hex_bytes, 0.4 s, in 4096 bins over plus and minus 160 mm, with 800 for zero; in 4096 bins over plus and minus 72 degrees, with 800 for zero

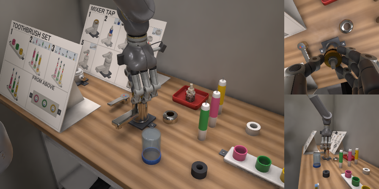R -22 499 750, 0 100 0, 48 0 -88, 43, tips 0 -31 176, 30 22 176, 0 36 179, -30 22 176. Base. Camera 616, -1 56 83, 100 2 0

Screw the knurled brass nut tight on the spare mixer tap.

8067F68007F68018D3D0D800800800800800800800800800800800800800800800
